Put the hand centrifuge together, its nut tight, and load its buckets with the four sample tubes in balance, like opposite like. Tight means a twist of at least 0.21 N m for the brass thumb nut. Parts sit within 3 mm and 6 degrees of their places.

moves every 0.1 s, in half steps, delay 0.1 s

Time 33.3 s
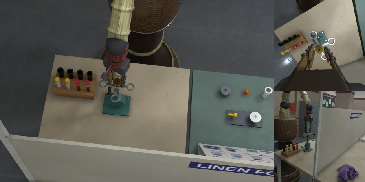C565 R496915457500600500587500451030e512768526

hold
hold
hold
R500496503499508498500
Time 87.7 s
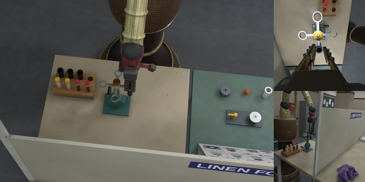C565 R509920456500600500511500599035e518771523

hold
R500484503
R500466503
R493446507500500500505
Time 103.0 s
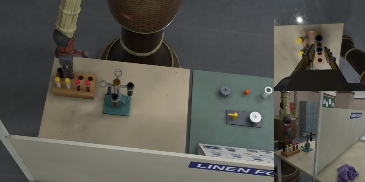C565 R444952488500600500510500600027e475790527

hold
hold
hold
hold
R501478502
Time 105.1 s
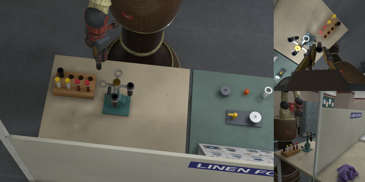C565 R479901477499600500436500577026e507757545

R578466479499464498500
R568480482499474498500
R554494486500482497500
R531508493
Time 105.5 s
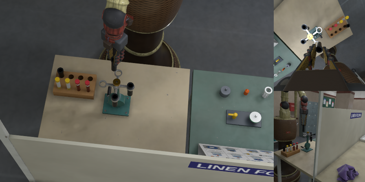C565 R494896472499600500421500561026e514754547

R512514496
R501510502
R498502504498500501500
hold
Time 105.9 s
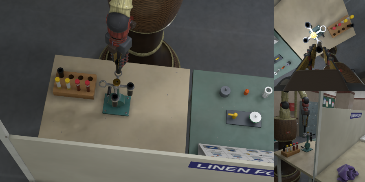C565 R497898471500600500419500559026e515755544

hold
hold
hold
hold
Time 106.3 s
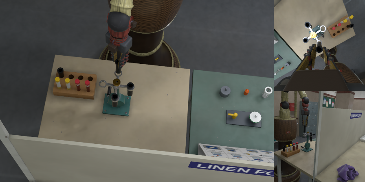C565 R497898471500600500419500559026e515755545

hold
R498496504
R496496505
hold
hold
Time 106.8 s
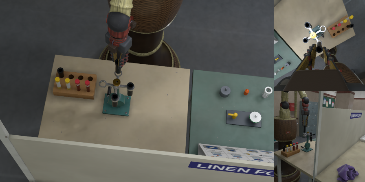C565 R497898471500600500419500559026e515755545

hold
R501504504
R499510506499500498500
R499514506
R498514504
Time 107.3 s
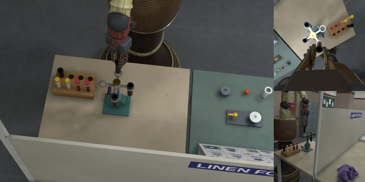C565 R497900472500600500419500559026e515756544

R500522503
R500530503
R500548503
R498558504
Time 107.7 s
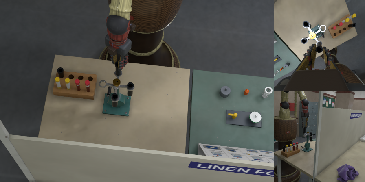C565 R497905472500600500419501559026e514758541

R498560504
R500550503
R501534504
R500518503
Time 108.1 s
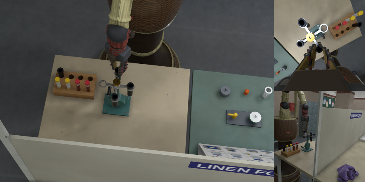C565 R497917471501600500419500559026e512764534

hold
hold
R498498504
hold
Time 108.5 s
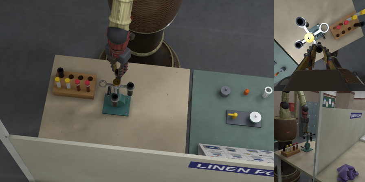C565 R497920472500600499419501559026e512766532

R500498503500500500510
hold
hold
hold
hold
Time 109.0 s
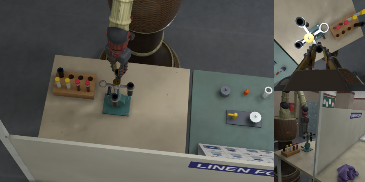C565 R497920472500600500419500559027e512766532

hold
R498492504
R498476504
R498458504500502500505
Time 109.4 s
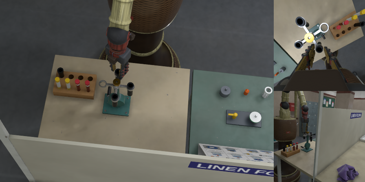C565 R497920472500600500419500559036e512766532

R492438506500510500500
R481430508500518500500
R465440513502524499500
R447460515502526499500
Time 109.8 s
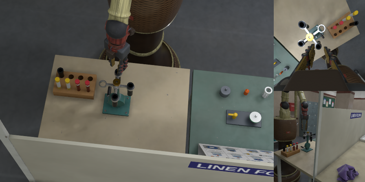C565 R495909472500600499423501564036e513760539

R425486519500530500500
R411508526500534500500
R406526530501536502500
R407538528501536502500
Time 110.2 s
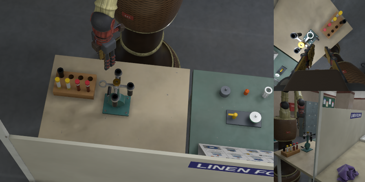C565 R479906476501600499441501581041e504760542

R412546528501538502500
R415550525501538502500
R418554526500538503500
R418558526500538503500
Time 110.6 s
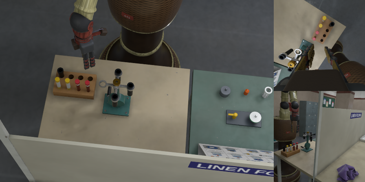C565 R463915481501600500462500593041e496765539

R420562525500538503500
R421564524500536503500
R426566523500536503500
R432568521500536500500
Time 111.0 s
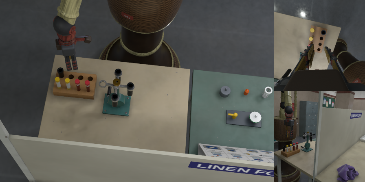C565 R444930486501600500491500600041e480777534

R444564517498528501500
R458554513500518503500
R479538508
R493526505500502503500
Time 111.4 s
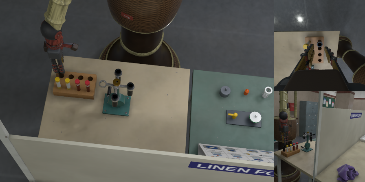C565 R433941489501600500509500600041e472785532

R502512503
R503504500
R503498500
hold
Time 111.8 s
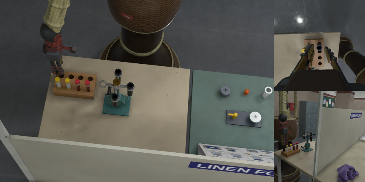C565 R432945489500600500510500600041e471788531

R501496502
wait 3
R503496500
R504496499
hold
hold
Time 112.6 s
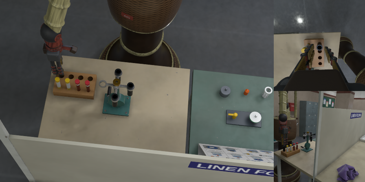C565 R432945489500600500510500600041e471787531

hold
R502512503500502500500
R502524503
R502530503
R500522500
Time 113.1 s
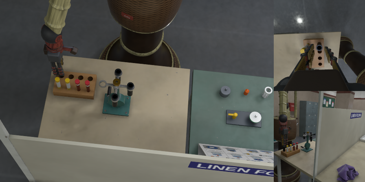C565 R433948489500600500511500599041e470789530

R501512502
hold
hold
R504496502500500500476
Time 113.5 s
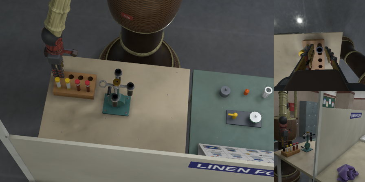C565 R432952489500600500511500599041e469792529

hold
hold
hold
hold
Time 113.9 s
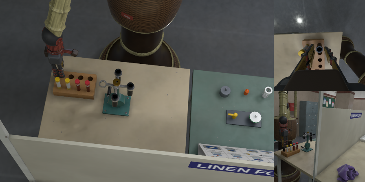C565 R433952489500600500511500599036e469792529

hold
hold
hold
hold
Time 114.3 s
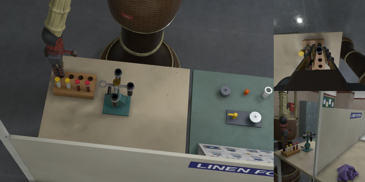C565 R433952489500600500510500599026e469792529

hold
R501478502
R501456502
R501428502
R507412500
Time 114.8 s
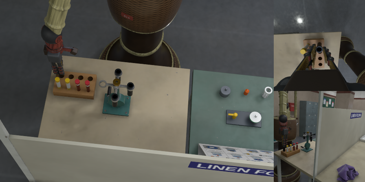C565 R433944489500600500510500599026e472786532

R519402489
R534400479
R550404470
R561410465
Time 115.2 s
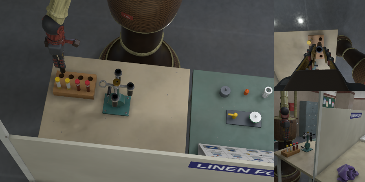C565 R437927486499600500511500599026e478776536

R569420459
R574424455
R577432453
R580434451
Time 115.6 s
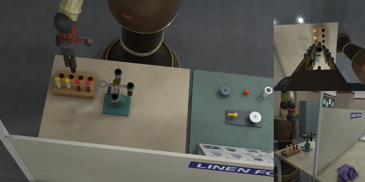C565 R451911477499600500511500599026e490766538

R583440451
R585446450
R584454449
R579464452
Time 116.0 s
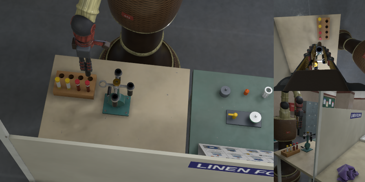C565 R468899467499600500511500599026e501761539

R566480461
R548492471
R526506484
R509512496
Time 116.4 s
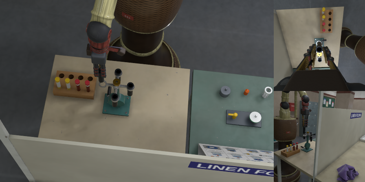C565 R481896459499600501511499599026e507760536

R501510502
R500502503
hold
hold
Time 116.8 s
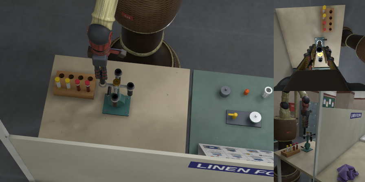C565 R481898458500600500511500599026e507761535

hold
hold
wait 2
R498496504
R496496505
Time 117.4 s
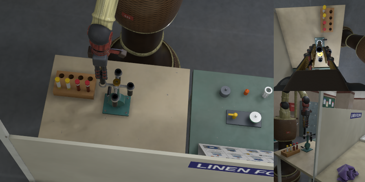C565 R481898458500600500511500599026e508761535

hold
hold
hold
R499504506
R499510506497500500500
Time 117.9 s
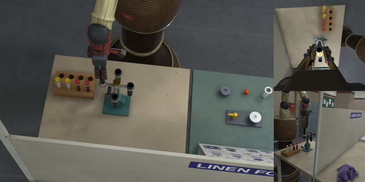C565 R481898458500600500511500599026e507761535

R499514506
R498514504
R498522504
R498532504
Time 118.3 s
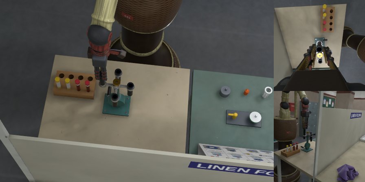C565 R481902459500600499511501599026e507762534

R500548503
R500558503
R500558503
R498550504
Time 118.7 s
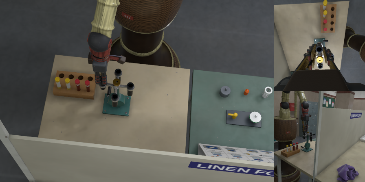C565 R481913459500600500511500599026e505767529

R499534506
R498518504
hold
R498500504
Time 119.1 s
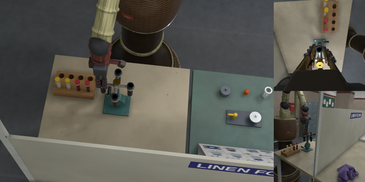C565 R481920459500600499511501599026e504771526

hold
hold
R498498504500500500510
hold
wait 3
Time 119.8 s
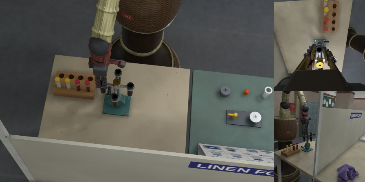C565 R481920459500600499511501599026e504772525

hold
hold
hold
R500488503
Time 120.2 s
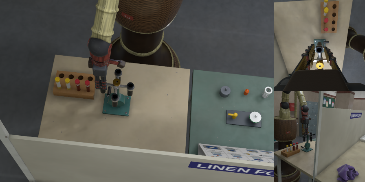C565 R481920459500600499511501599036e504772525

R500472503
R493458507
R483456514
R467464526
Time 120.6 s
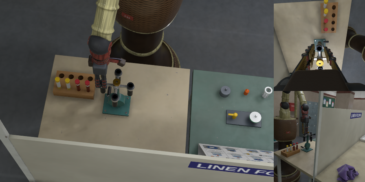C565 R481916459500600499511501599036e504769528

R449480536
R444504542
R444532539
R454560532503500500500
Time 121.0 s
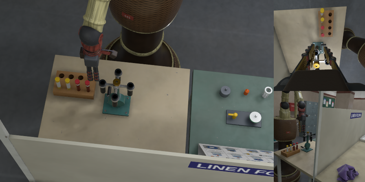C565 R472912465500600499511501599036e501766533

R466582524
R480588517
R489580512
R496558508
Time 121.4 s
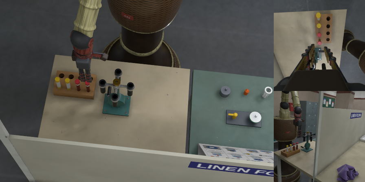C565 R464928470501600501511499599036e493775527

R500538507
R501518504
R501506502
hold
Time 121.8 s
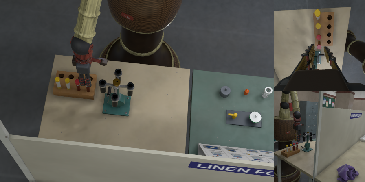C565 R464937471500600500511500599036e491781523

hold
hold
hold
R498512504500498500500
R497528502
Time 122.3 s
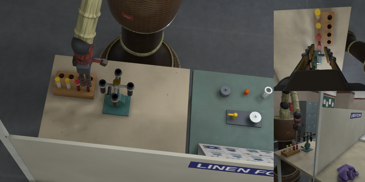C565 R464938471500600500510500599036e491781523

R497534502
R497526502
R499514506
R501502504498500501500
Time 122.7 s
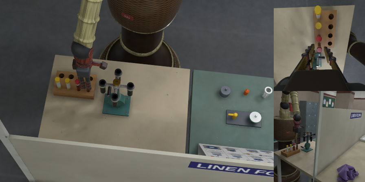C565 R463945471500600501510499600036e489786520

hold
R500496503500500500476
R498496501500500500500
hold
